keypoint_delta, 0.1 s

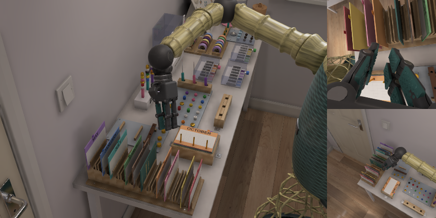R 26 894 1004, 11 86 -50, -66 44 61, 22. Base. Camera 1091, 1 64 77, 100 -1 0

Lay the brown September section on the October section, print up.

R483494472502518528495509526 B500500500
